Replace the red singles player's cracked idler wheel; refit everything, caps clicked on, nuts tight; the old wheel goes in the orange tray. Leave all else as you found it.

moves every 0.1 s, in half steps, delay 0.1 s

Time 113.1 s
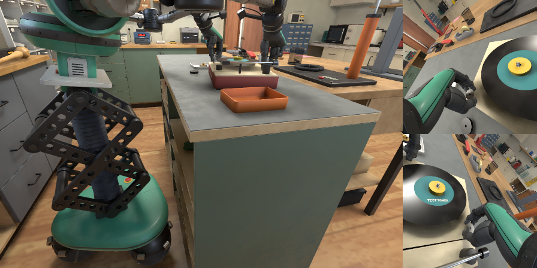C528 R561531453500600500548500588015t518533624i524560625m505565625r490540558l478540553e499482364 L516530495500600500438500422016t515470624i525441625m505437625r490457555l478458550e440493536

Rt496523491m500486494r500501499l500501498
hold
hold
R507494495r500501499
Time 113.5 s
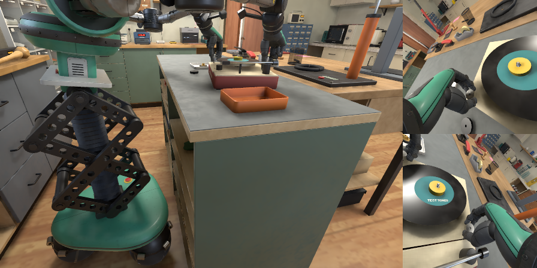C528 R561531453499600500547501588015t518533624i524560625m506565625r490541557l478541551e499482364 L516530495500600500438500422016t515470624i525441625m505437625r490457555l478458550e440493536

R505498494
R505498494
hold
Rt496523491r499501499
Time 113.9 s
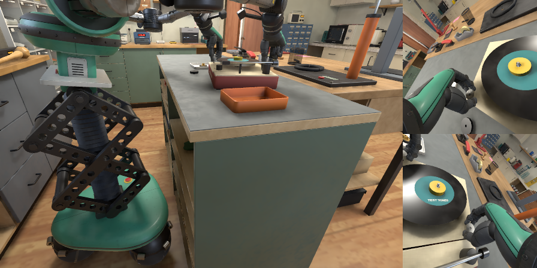C528 R561531453500600500547500588015t517533624i524560625m506565625r490542556l478541551e499482364 L516530495500600500438500422016t515470624i525441625m505437625r490457555l478458550e440493536

hold
Rt496518494i498492497m500489496r500501500
R507498495500506500500t499506498i499497499m500496499r501500500
R507498495500510500500t501500500i500501500m500501500
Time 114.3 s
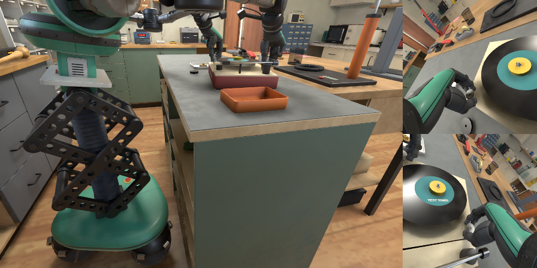C528 R561531453500600500548500588015t517532624i524560625m506565625r490543556l478541551e499482364 L516530495500600500438500422016t515470624i525441625m505437625r490457555l478458550e440493536

R507498495500518500500t500499500i500501500r500499500
R507498495499530498500t500499500i500502500m500502500
R503500498499556498500t499498500i500502500m500502500
R502502499500580500500t499494500i499506500m500505500r500499502l500499501
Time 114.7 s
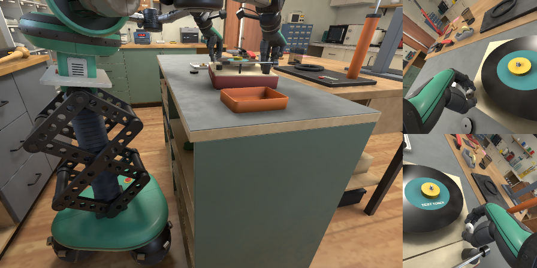C528 R562531452500600500562500579021t518529624i525564626m506567626r490542556l478541551e498482363 L516530495500600500438500422016t515470624i525441625m505437625r490457555l478458550e440493536

R499500503500594500500t498491500i499509500m500505500
R501498504498598501500t498494500i499509500m500503500r500499506l500499504e517488539 Lt503476491i497511496
R502498503497600499500i500504500
R502500503497600499500i501500500m501500500l501499506e525486572
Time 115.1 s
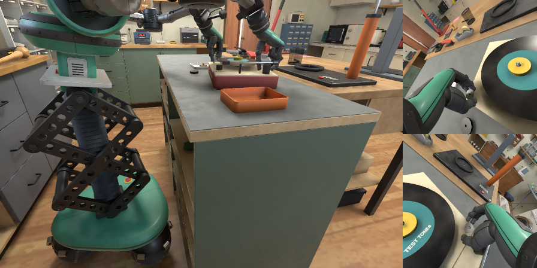C528 R562531453499600500599501514036t516522624i523573625m506572626r490541561l478540554e501479370 L516530495500600500438500422016t515470624i525441625m505437625r490457555l478458550e440493536

R502500503499600498500i500498500r500500502
R502498503497596499500i500499500r500500502l501499504
R501498502497564499500r500500502l500500502
R498500501498526501500r500500502l500500501
